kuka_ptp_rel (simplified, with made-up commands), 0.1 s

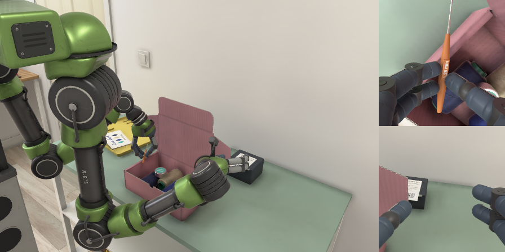R joints 58 -9 137 78 -108 33, 441 -392 1052, 97 -4 -24, 2 -97 24, 64, tips 0 -41 145, 12 40 147, -12 40 147. L joints -30 5 126 12 -94 162, 433 -3 918, 1 5 -100, 62 -79 -3, 4, tips 0 12 144, 12 -9 146, -12 -9 146. Torso joints 580. Base. Camera -256 -760 1553, 71 55 -45, 62 -78 2

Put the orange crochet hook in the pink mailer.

L: PTP_REL {A1 -3.00, A2 2.16, A3 -2.89, A4 0.24, A5 0.40, A6 0.18}
L: GRIP(0.0)
